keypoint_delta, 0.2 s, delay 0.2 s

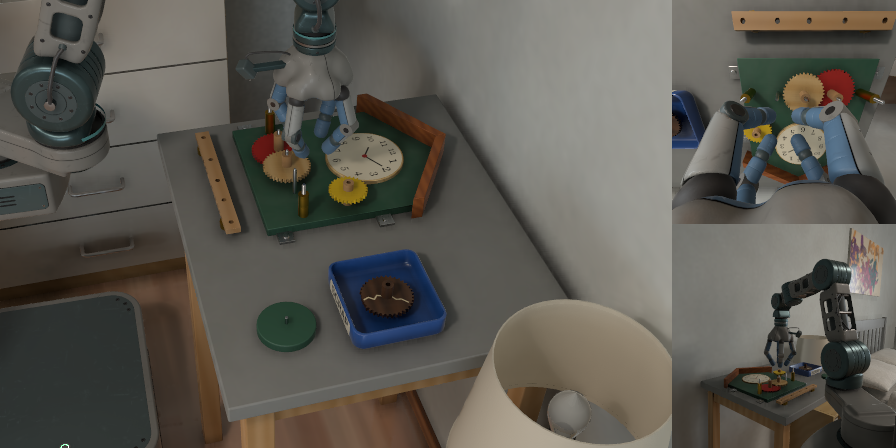R -4 844 1114, 0 100 0, 47 0 88, 36, tips 0 -28 158, 27 0 157, 0 27 158, -27 0 158. Base. Camera 937, 3 67 74, 100 -4 0

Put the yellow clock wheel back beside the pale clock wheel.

R554510463497501497502501504t500500500i500500500m500500500r500500501 B500500500
